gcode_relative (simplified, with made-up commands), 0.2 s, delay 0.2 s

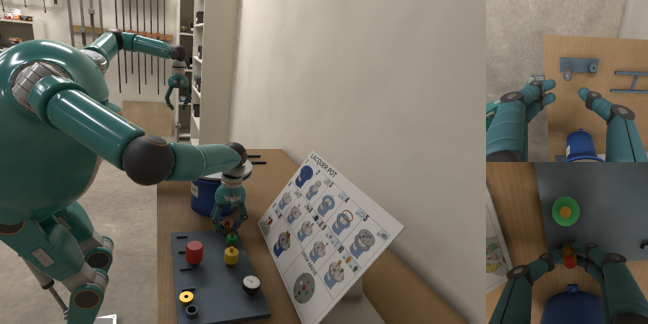R 502 -268 35, 1 0 -100, -100 1 -1, 15, tips 0 -16 145, 12 16 146, -12 16 146. L 395 423 249, 1 0 -100, 100 -1 1, 34, tips 0 26 145, 12 -25 147, -12 -25 146. Base. Camera 296 -1024 561, 27 89 -37, 96 -26 9

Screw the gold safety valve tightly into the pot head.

T1 G91 G1 X0.3 Y0.9 Z25.3 A0.0 B0.0 C0.0 S0.9
T2 G91 G1 X0.0 Y0.0 Z0.0 A0.0 B0.0 C0.0 S34.0
